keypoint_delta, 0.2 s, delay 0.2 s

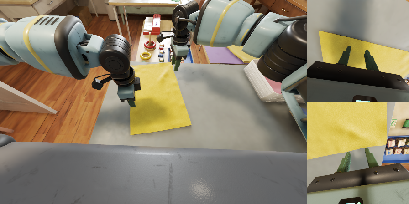R 112 361 435, 1 100 -1, -13 1 99, 42. L -88 368 229, 2 100 -1, -12 1 99, 41. Base. Camera 427, 0 86 51, 100 0 0

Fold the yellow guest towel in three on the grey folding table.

R508496422500501502500500502 L500500500 B500500500
